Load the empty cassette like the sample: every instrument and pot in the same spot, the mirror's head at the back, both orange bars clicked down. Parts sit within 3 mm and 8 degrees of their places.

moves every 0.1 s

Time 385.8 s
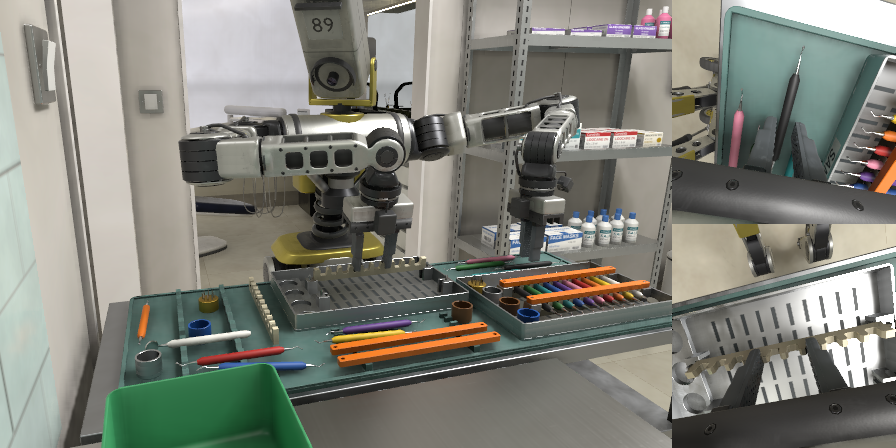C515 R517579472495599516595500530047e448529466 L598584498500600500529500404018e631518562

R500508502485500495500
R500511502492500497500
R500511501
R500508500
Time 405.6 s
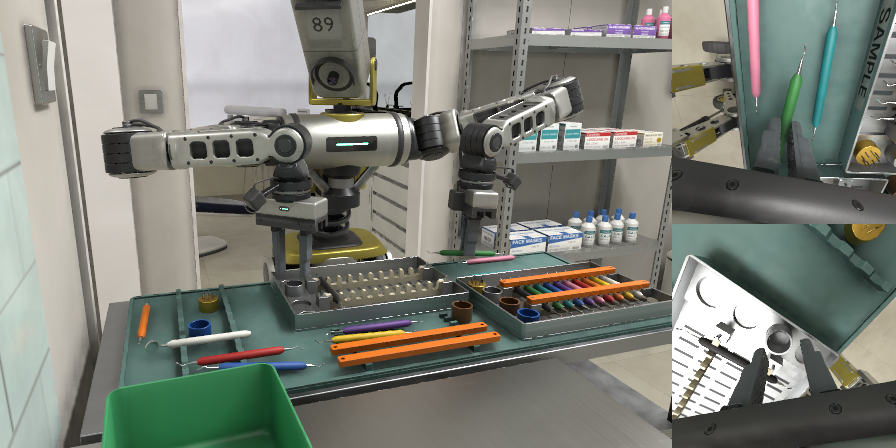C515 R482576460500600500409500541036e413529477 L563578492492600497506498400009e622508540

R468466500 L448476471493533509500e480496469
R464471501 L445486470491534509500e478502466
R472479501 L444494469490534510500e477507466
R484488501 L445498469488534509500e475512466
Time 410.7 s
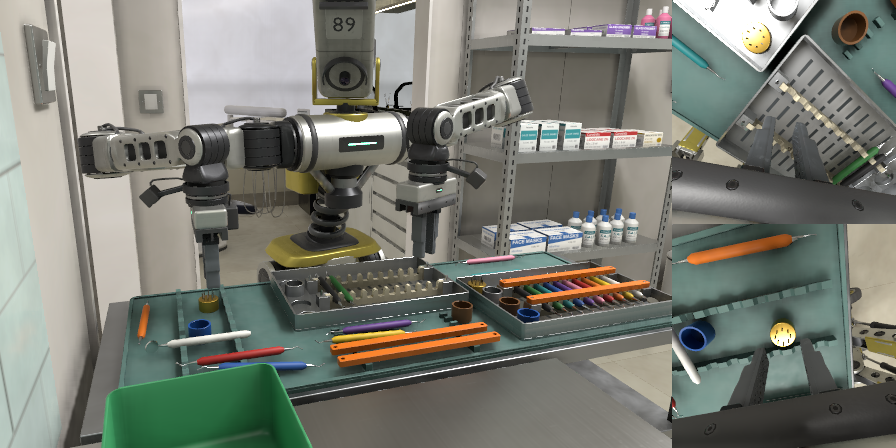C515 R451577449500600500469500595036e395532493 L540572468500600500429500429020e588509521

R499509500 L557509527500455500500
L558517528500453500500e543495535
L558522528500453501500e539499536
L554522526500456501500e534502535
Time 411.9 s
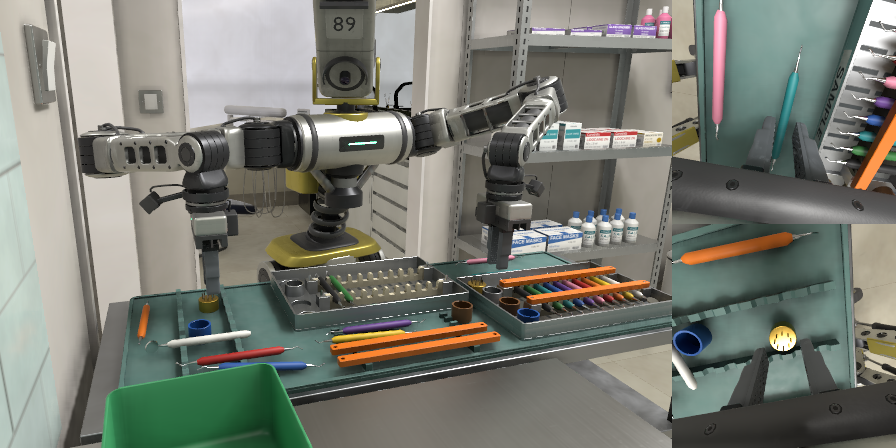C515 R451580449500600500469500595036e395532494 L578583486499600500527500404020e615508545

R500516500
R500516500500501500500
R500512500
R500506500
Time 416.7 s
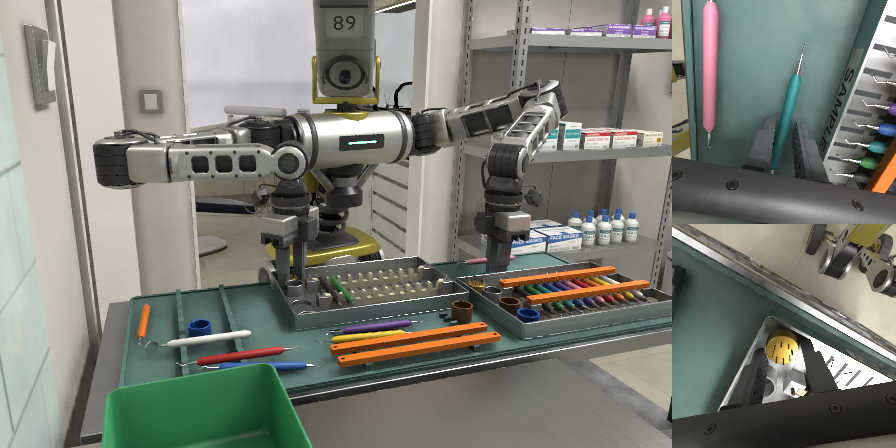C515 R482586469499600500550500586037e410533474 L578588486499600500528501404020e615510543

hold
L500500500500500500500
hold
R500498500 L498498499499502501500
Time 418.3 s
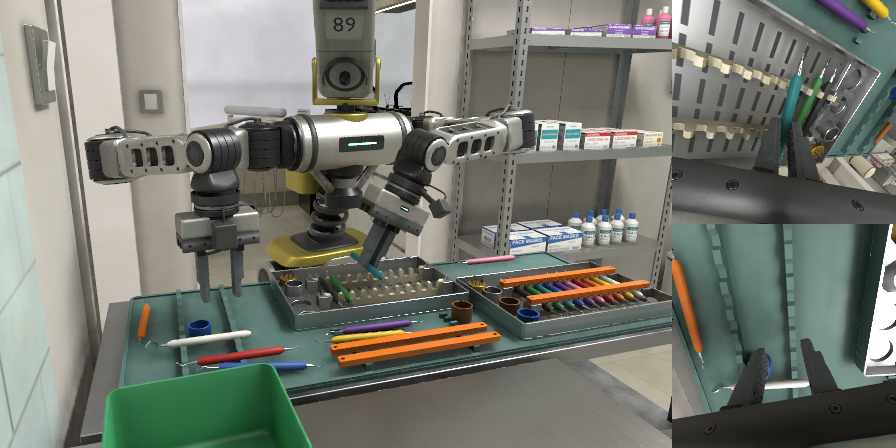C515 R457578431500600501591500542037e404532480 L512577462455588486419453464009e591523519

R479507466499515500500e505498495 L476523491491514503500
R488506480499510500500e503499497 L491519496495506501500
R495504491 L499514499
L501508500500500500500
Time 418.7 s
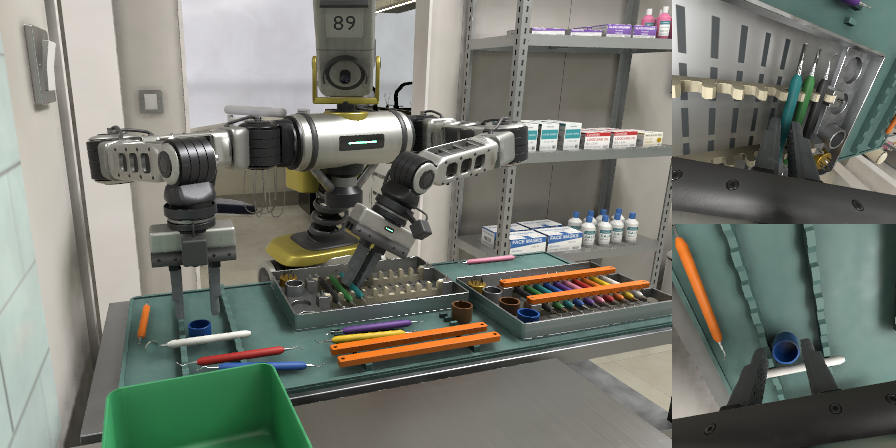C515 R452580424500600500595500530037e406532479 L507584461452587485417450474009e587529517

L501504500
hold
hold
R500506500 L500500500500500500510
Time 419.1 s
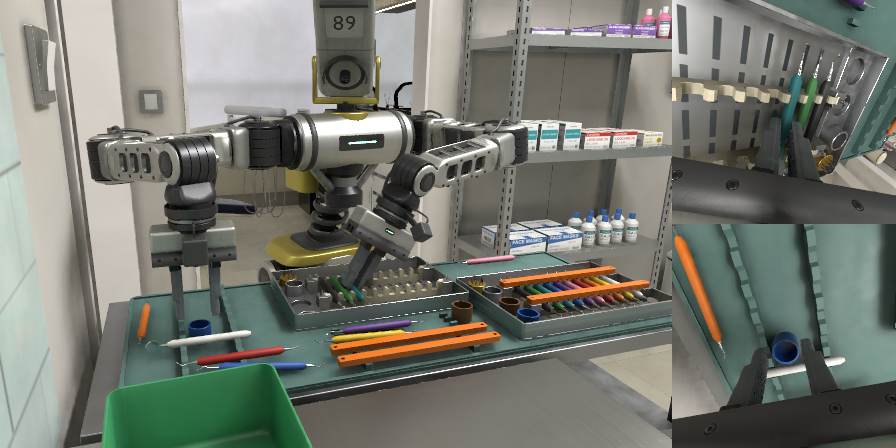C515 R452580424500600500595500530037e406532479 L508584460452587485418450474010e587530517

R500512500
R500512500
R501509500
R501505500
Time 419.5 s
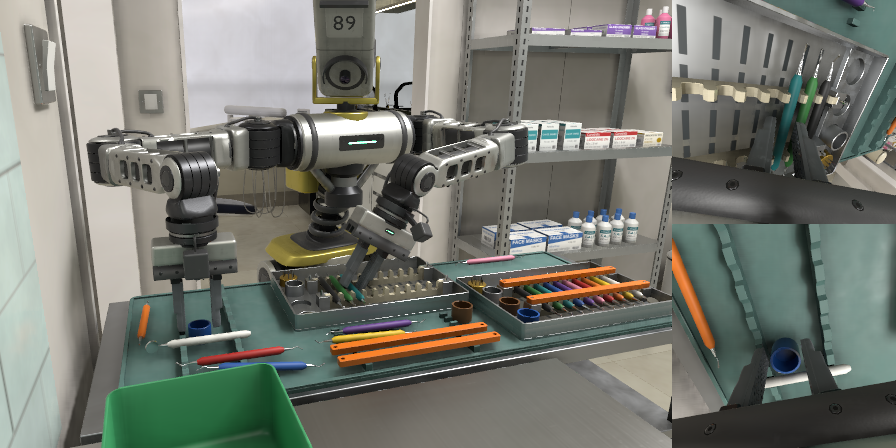C515 R452585424500600500595500530037e406532479 L508584460452586485418450474019e587530517

hold
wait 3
R500500500500500500463
hold
hold
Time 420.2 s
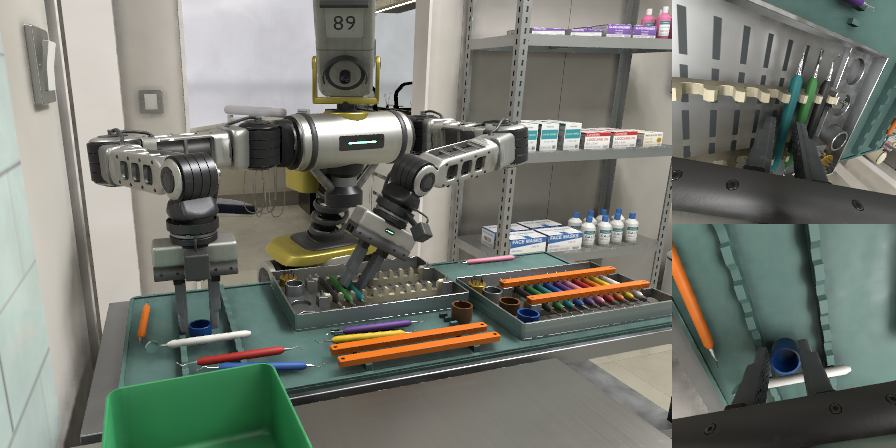C515 R452585424500600500595500530031e406532479 L508584460452587485418450474019e587530517

hold
R500499500
R501496500500501500500 L501496500
R504491501500502500500 L504491502501498500500
R511483504500506500500 L514484509506493499500
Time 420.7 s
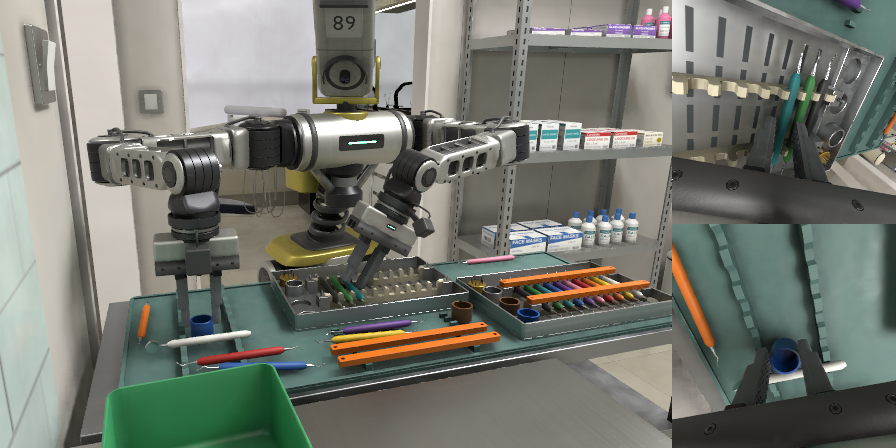C515 R453582424500600500596500528031e406532478 L509582461453587485418450471019e588529517

R520478508500511500500 L527479517511486497500
R531481513500516500500 L542481527515478495500
R539487515500520500500 L552488534518472494500
R543493516500523500500e518495484 L556495536519469493500e519488515
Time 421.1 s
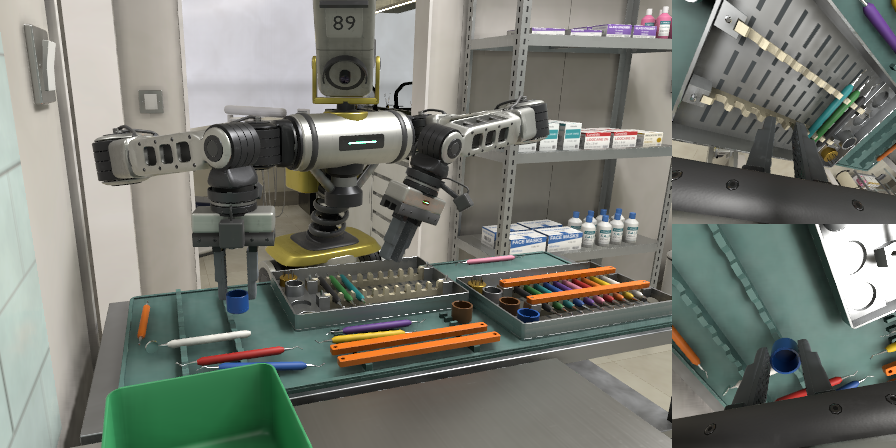C515 R468575429500600500600500502031e411531474 L528575473464593491432468434019e599519525

R543498517501524500500e520494484 L557500536519468493500e530482531
R542500517501523500500 L558501537517468492500e528477534
R541500516500522500500 L558501538516467491500e525480535
R534503513500519500500 L557505537516467490500e522486534
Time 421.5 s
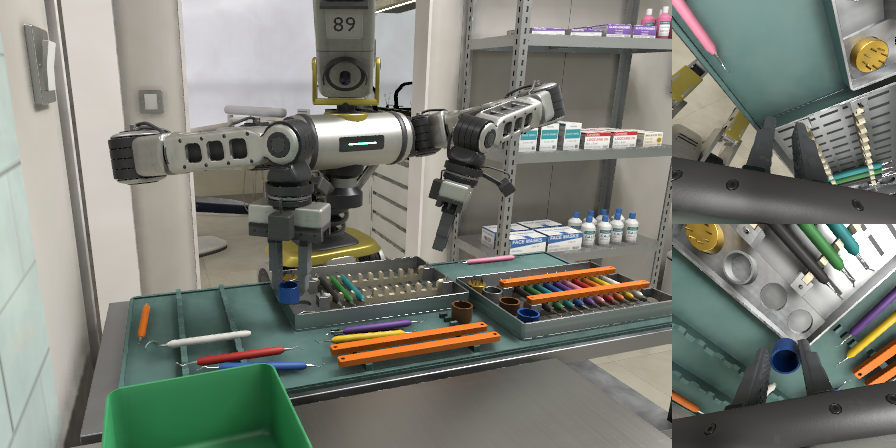C515 R486575436499600500595501469031e420529467 L553575489478598501471494404019e612511539

R525506509500514499500 L558508536514467489500
R514512506500508499500 L557513536512467487500
R506517503500504500500 L553518534511469487500
R502516500 L540516526508477490500
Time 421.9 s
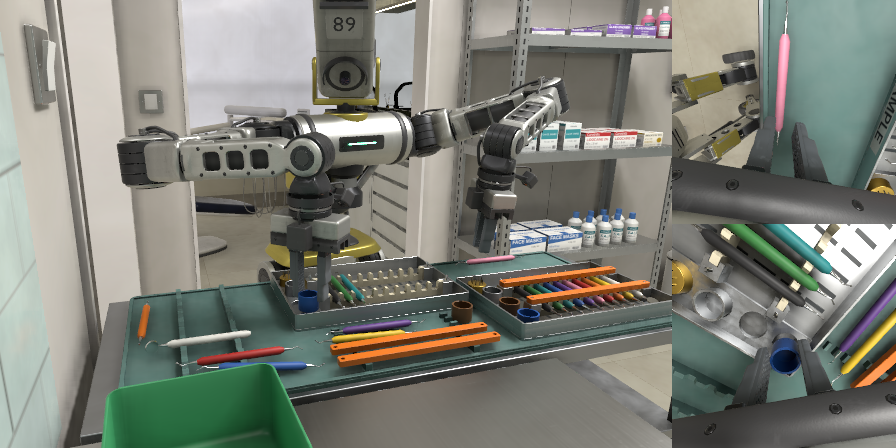C515 R492580438499600500591501458031e425531464 L577581504493599511518512402019e620509554

R500513500 L526511517505485494500e505498513
R499509500 L513505508502493496500e501497506
R499506500 L504501502501498498500
hold
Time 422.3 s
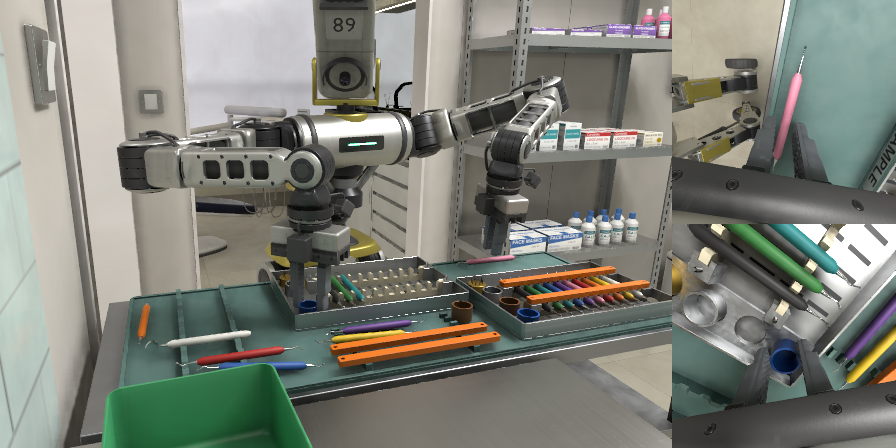C515 R491584439500600500591501458031e424532464 L582583507496599513529514405019e622508558

hold
hold
R500500499500500500510
R500500499500500500505
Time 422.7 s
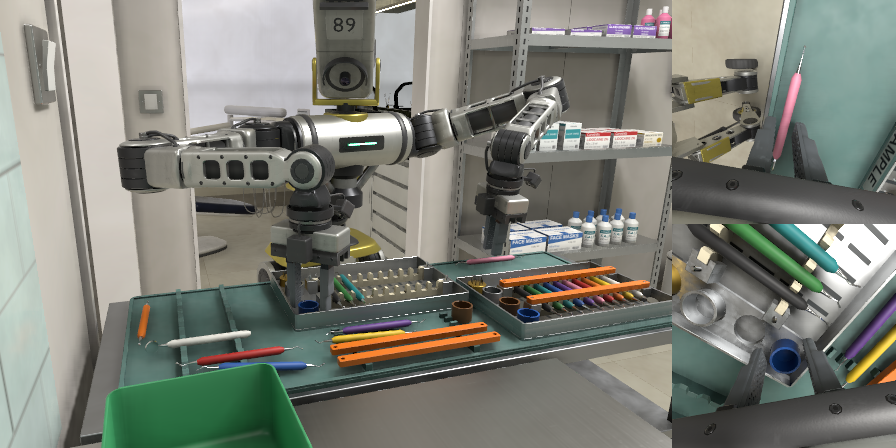C515 R491584438500600500591500458041e424532464 L582583507496599514528514405019e621508557

hold
hold
R500495500
R500487499
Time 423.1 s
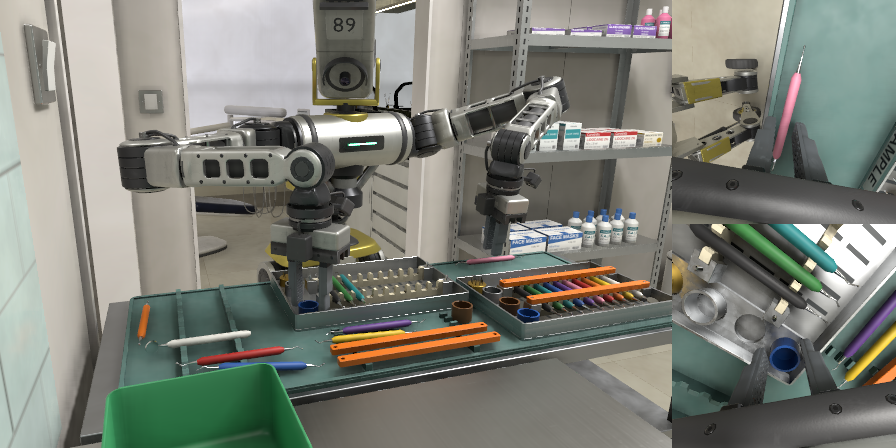C515 R491582438500600500591501458036e424532464 L582583507496599514528514405019e621508557

R497484491499505501500
R493489478499514502500
R488496462498524504500
R483499447497532505500
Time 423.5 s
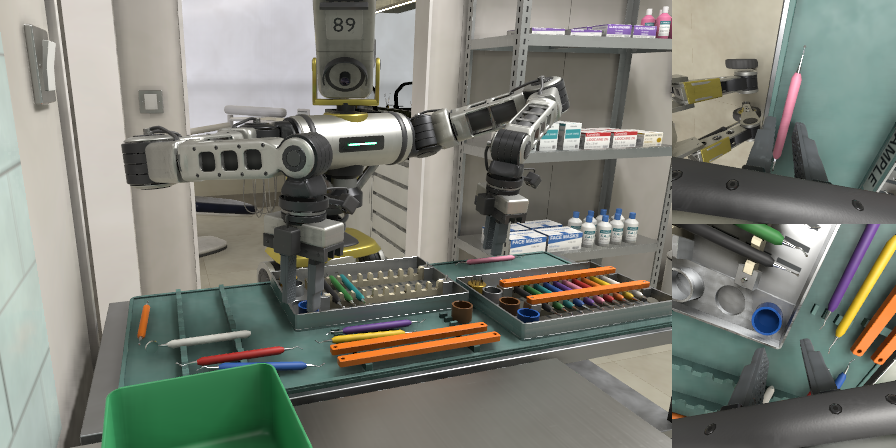C515 R487578426495600499577503436036e427530463 L582583507496599514528514405019e621508557

R480500439496536506500
R480500438494537506500
R483502448494532505500
R487505463495523503500
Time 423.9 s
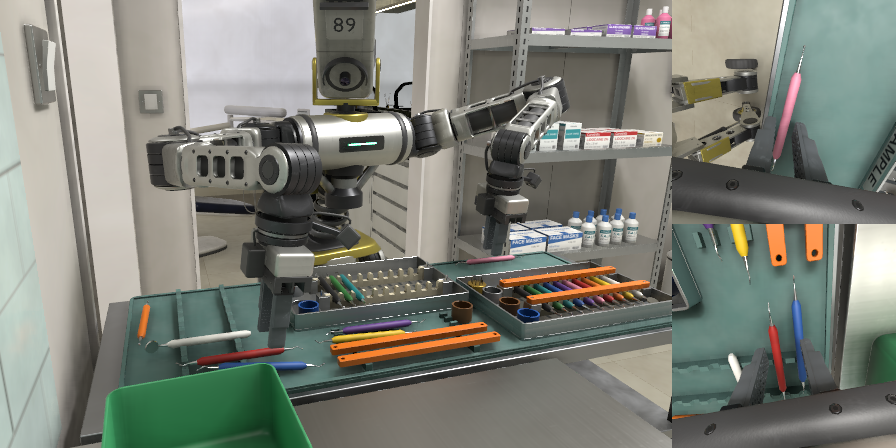C515 R479579402487599497536502407036e438530458 L582583507496599514528514405019e621508557

R492506479496513502500
R497503491
hold
hold
hold
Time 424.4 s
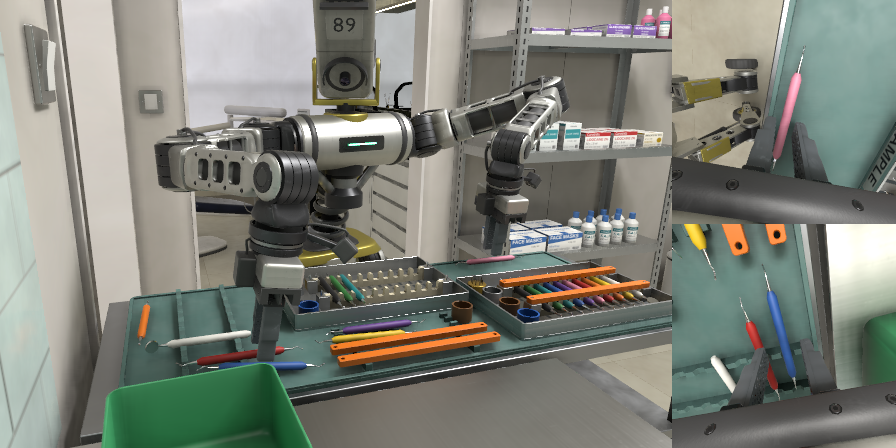C515 R478580398485599496529500404036e442530457 L582583507496599514528514405019e621508557

R500500500500500500484
hold
hold
hold
R500504500
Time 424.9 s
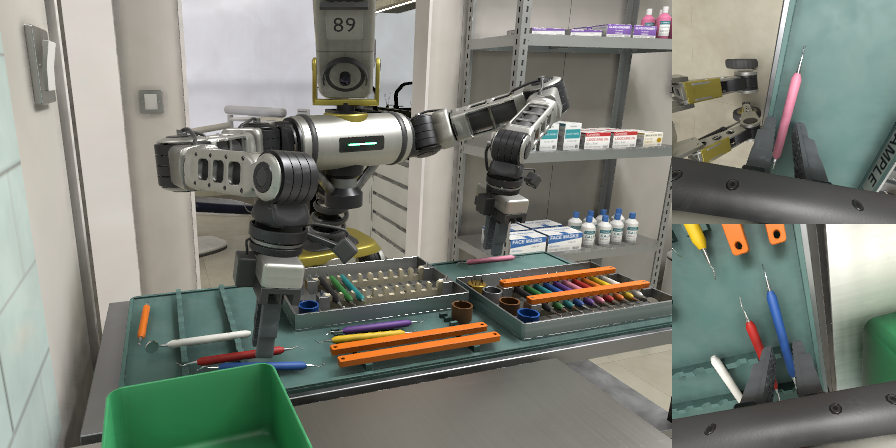C515 R478580398485599496529500404020e442530457 L582583507496599514528514405019e621508557

R501512500
R500515500
R500513500500499500500
R500508500
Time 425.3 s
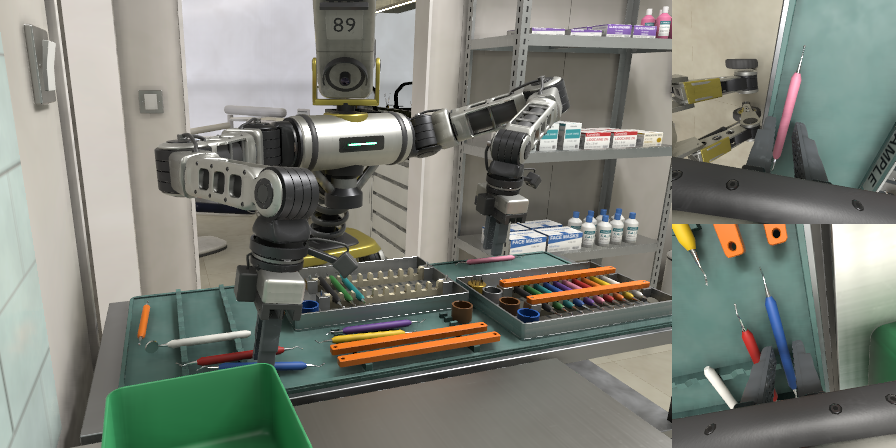C515 R478585398485599495530500404020e441532457 L582583507496599514528514405019e621508557

R500504501
hold
hold
hold
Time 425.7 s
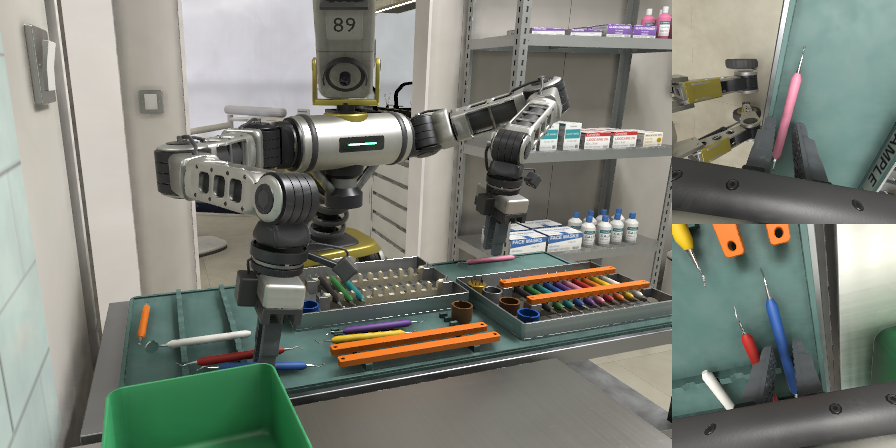C515 R478586399485599495530500405020e441533457 L582583507496599514528514405019e621508557

R500500500500500500480
hold
hold
hold
R500494500
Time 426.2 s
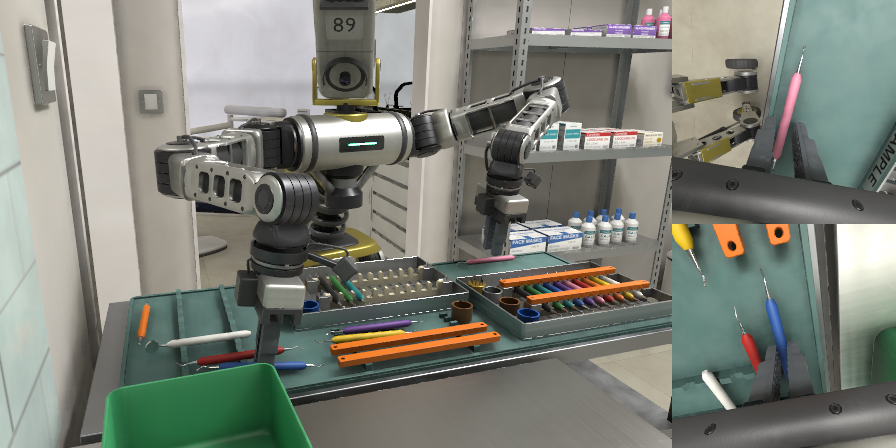C515 R478586399485599495530500405009e441533457 L582583507496599514528514405019e621508557

R501484500500499501500e502491500
R504475506500495502500e499486501
R509471516501489503500
R515477529503481506500
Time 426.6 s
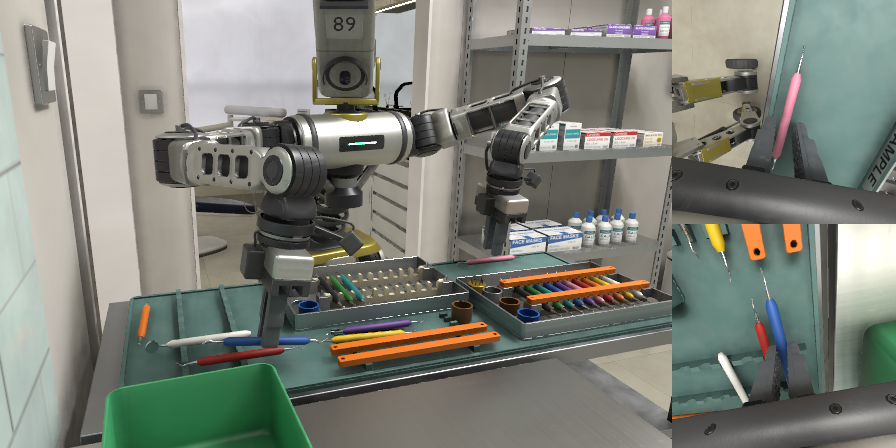C515 R480577402483598494538501407009e441528458 L582583507496599514528514405019e622508557

R521489541504472508500
R525498548506467510500
R526500550507466511500e507493499
R528499551508465511500e514480499
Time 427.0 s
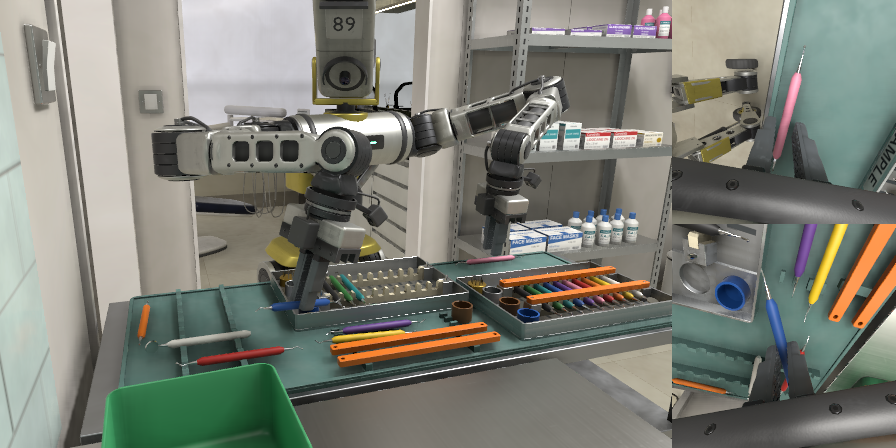C515 R491574421472596491574515435009e441525458 L582583507496599514528514405019e621508557

R527499551509466511500e520471500 L500500500
R527500551510467512500e529467501
R527500551511467512500e536470502
R526501550512468512500e540475504
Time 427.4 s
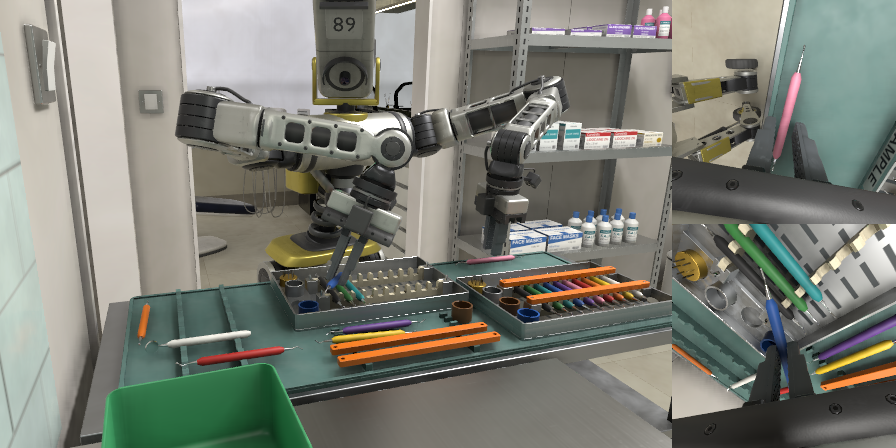C515 R503574443461591487591537483009e453512458 L582583507496599514528514405019e621508557

R525506548513470512500e543484504
R521514540511475510500e540496503
R515523527508483507500e530509500
R508525515505491504500
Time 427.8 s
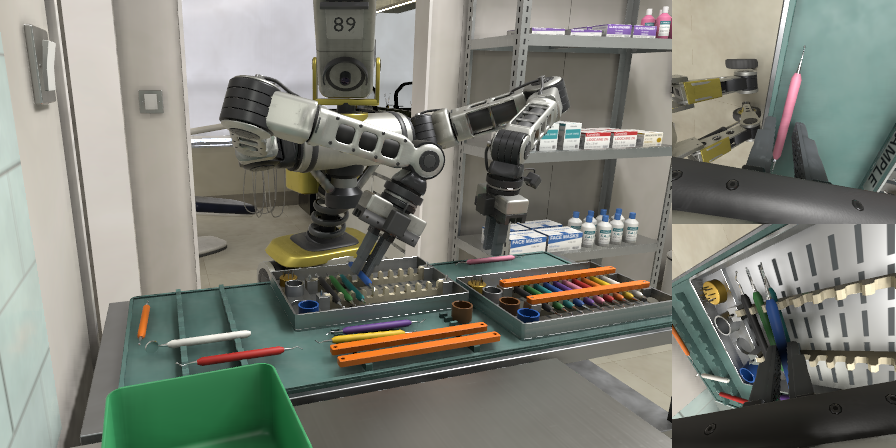C515 R511578459453587485585549520009e470510459 L582583507496599514528514405019e621508557

R503519506
R501510501
hold
hold
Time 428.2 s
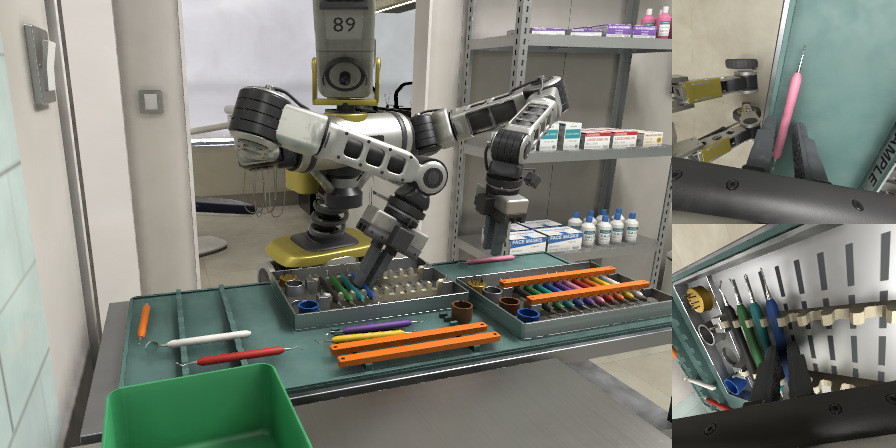C515 R512584462452586485582551526009e472513458 L582583507496599514528514405019e621508557

hold
R500501499500500500517
hold
hold
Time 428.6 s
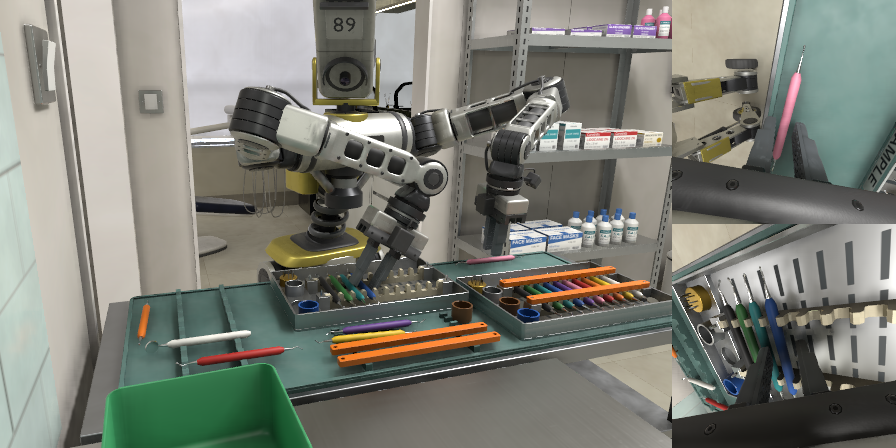C515 R512585462452586485582551526026e472513458 L582583507496599514528514405019e621508557

hold
R500494500
R501485500501499499500
R509480495504495497500
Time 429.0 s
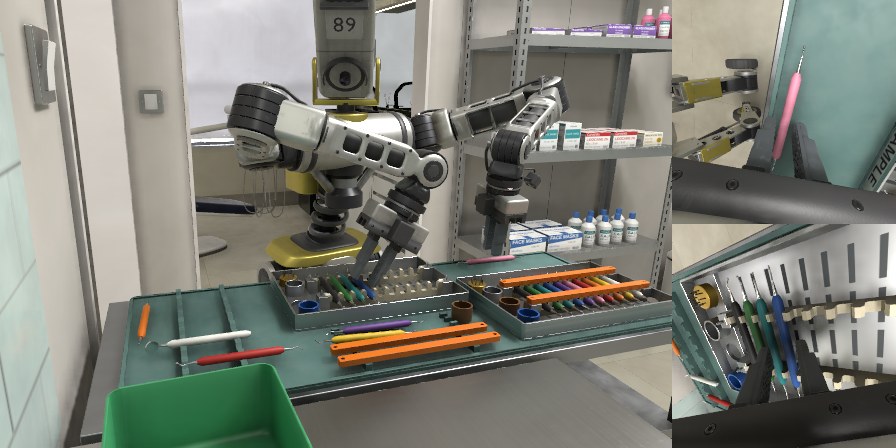C515 R513581462453587485582549528026e471512459 L582583507496599514528514405019e621508557

R522483487508489494500
R537490479513481489500
R551498472516472485500
R558501467516467482500
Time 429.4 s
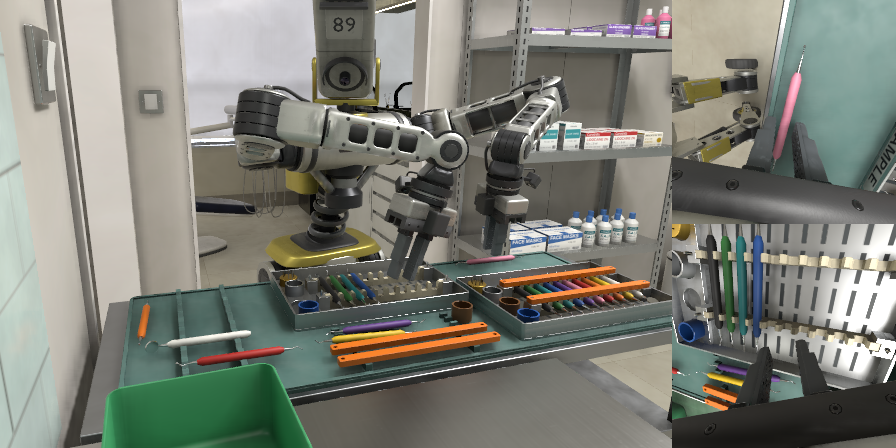C515 R528577453470595491577530556026e473513459 L582583507496599514528514405019e621508557

R559503466514466480500
R550506471510471482500
R536511480506479487500
R521512489502487492500
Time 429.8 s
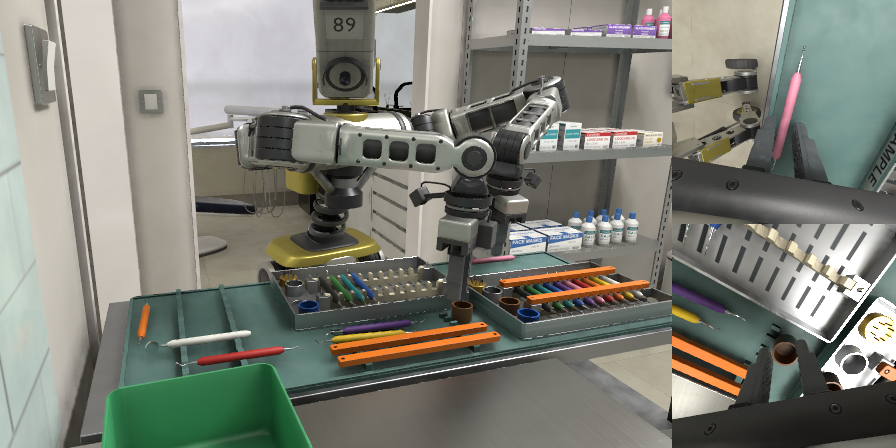C515 R550580440497600500548501588026e481521459 L582583507496599514528514405019e621508557

R509507496
R502502499500499499500
hold
R500500500
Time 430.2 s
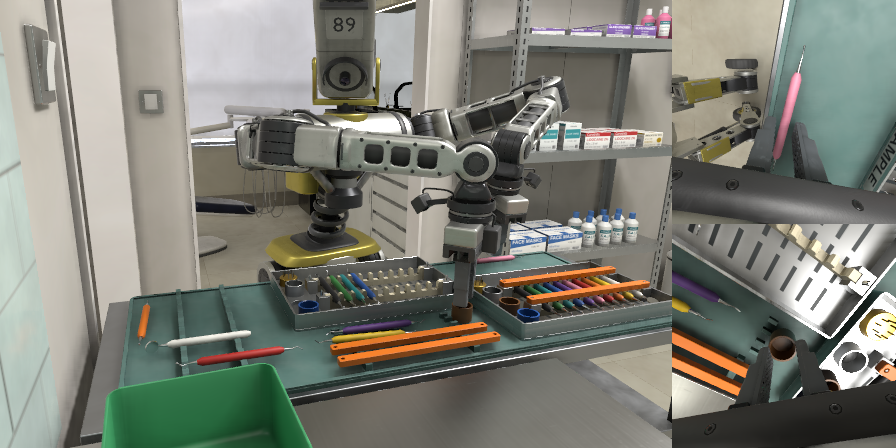C515 R551581440499600500546500589026e482523459 L582583507496599514528514405019e621508557

R500500500500500500511
hold
hold
hold
R500503500
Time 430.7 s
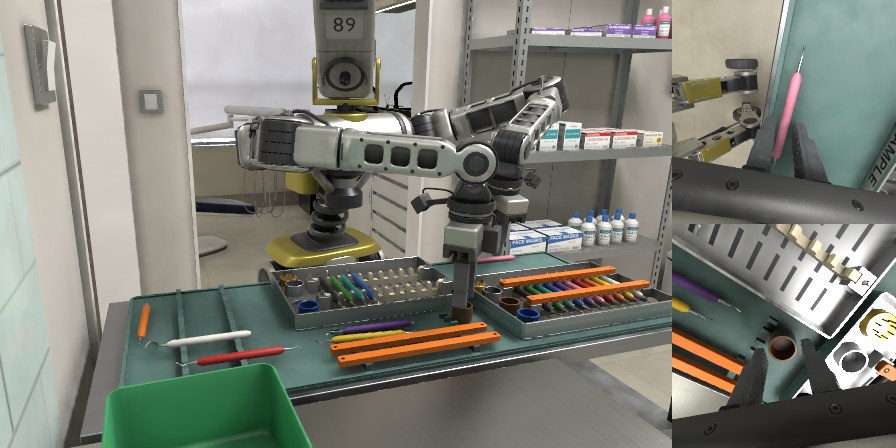C515 R551581440499600500546500589037e482523459 L582583507496599514528514405019e621508557

R500509499
R500512499
R499510499500500499500
R499507500
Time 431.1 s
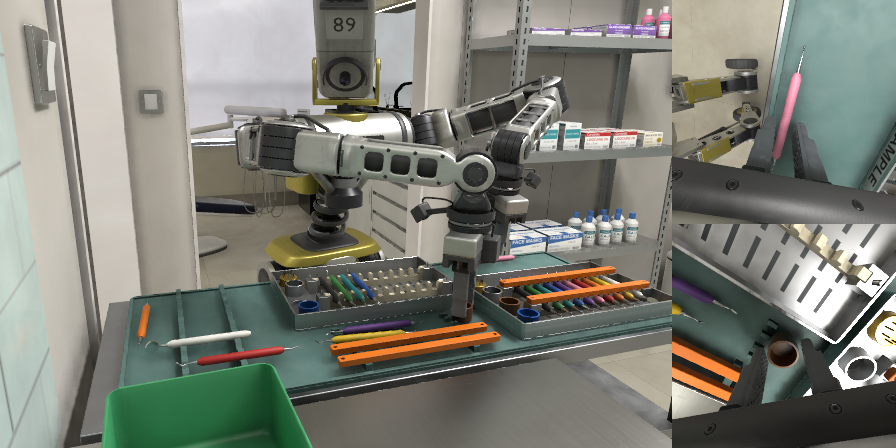C515 R551585439500600500546500589037e481525458 L582583507496599514528514405019e621508557

hold
hold
hold
R500500500500500500463
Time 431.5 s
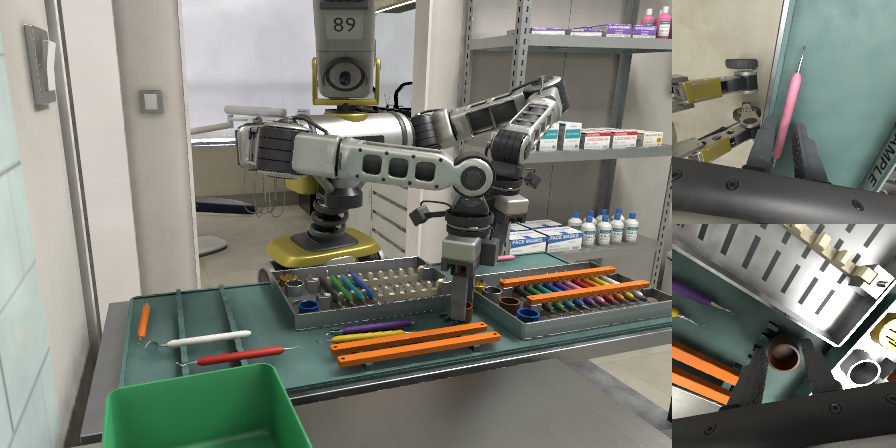C515 R551586439500600500546500589037e481525458 L582583507496599514528514405019e621508557

hold
hold
hold
R500494500
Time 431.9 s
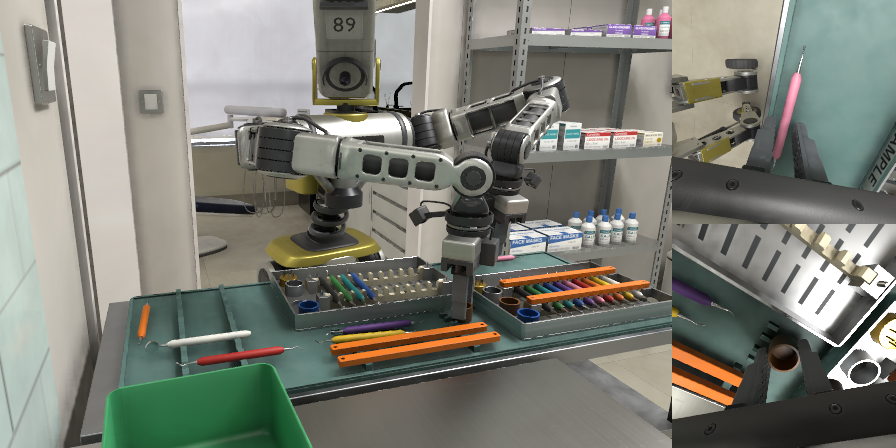C515 R551586439500600500546500589031e481525458 L582583507496599514528514405019e621508557

R500484500
R492475501500499500500
R479470502500498500500
R465475504500497500500e463483495
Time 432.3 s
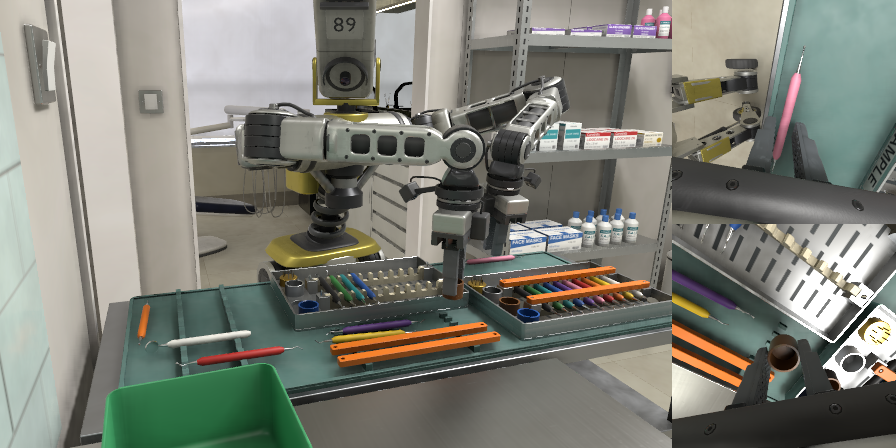C515 R545575440501600500544500590031e476520458 L582583507496599514528514405019e621508557

R451488506500496501500e450489495
R442498507500495501500e442497497
R439501507501494500500e440502501
R439501508501494500500e441504506
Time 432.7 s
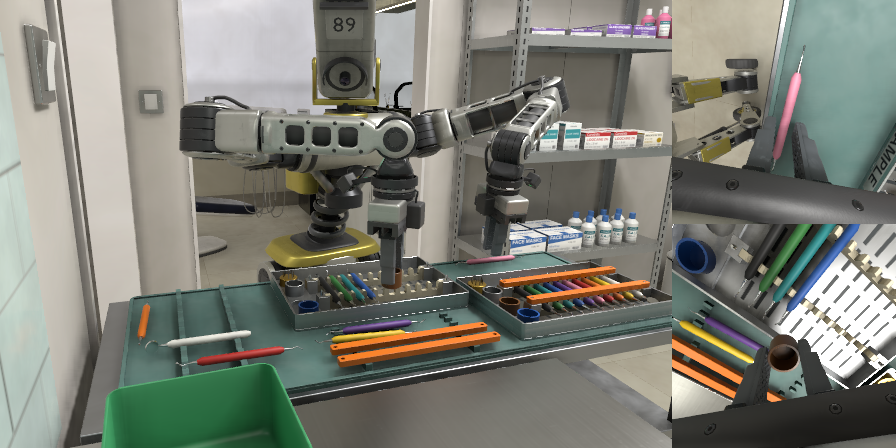C515 R520573443501600500537500593031e452518457 L582583507496599514528514405019e622508557

R439501508501494501500e440503512
R440501507501494501500e444506516
R442500507500494501500
R451503506500495501500
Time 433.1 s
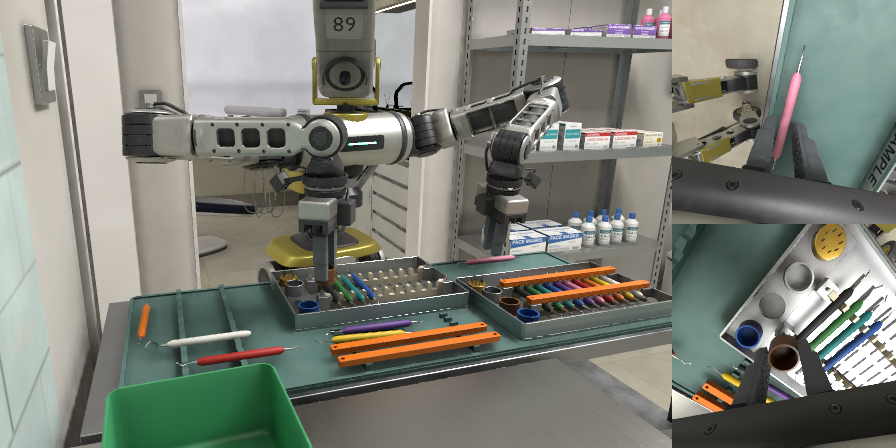C515 R494573447500600499528500596031e427521464 L582583507496599514528514405019e622508557

R466507504500497500500
R481515502
R493524501
R499525500
